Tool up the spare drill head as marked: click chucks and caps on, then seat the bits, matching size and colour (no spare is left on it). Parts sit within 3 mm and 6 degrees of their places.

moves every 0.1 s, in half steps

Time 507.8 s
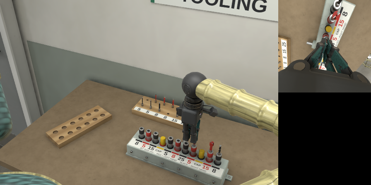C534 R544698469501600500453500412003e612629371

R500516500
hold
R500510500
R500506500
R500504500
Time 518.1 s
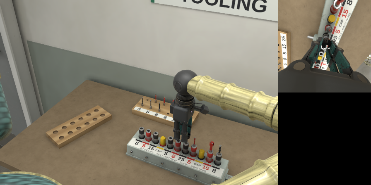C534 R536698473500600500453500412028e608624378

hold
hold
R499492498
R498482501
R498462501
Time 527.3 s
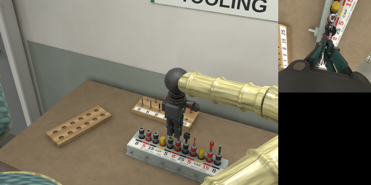C534 R529698476500600500452500412006e603617385

R499516498e503510501
R499514498
R500510500
R500504500
hold
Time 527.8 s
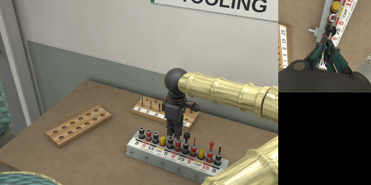C534 R529698476500600500452500412006e604618385

hold
R499504498500500500512
hold
hold
R498498501
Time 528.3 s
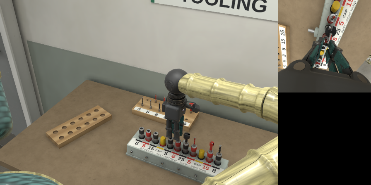C534 R529699476500600500452500412018e604618385

R498490501
R498482501
R498464501
R498444501
R493438514500500500497
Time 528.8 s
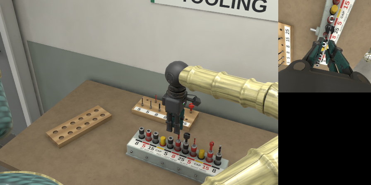C534 R529689477500600500452500412018e603615383

R484450533e478472525
R475474559e465472550
R467502580
R461518591
R458522595
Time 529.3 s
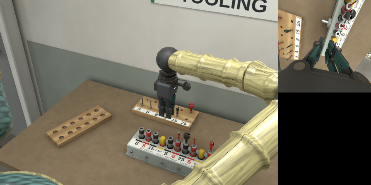C534 R521687496500600499452499412015e592607398

R460522594e437490582
R461522596e437500582
R463524595e436504578
R459524596e431506578
R459524596e431514576
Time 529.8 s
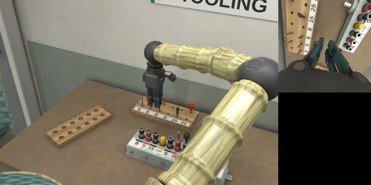C534 R512692519500600499453499412015e574606420

R461522596
R461524596
R461524596
R461522596e420534567
R461522596e419542564
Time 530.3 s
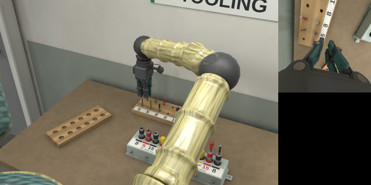C534 R500699547499600499453499412015e553612440

R465526585e423544558
R471534569e435542546
R481534547e453536533
R493530523
R499520507
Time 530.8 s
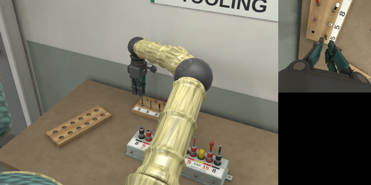C534 R495707560500600499453499412015e538622451

R502512499
hold
hold
R500500500
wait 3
R499504498
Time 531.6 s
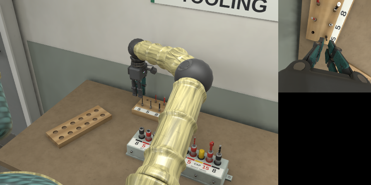C534 R495708560500600500453500412015e538623451

R499512498
R499524498
R497530499
R497526499
R497516499
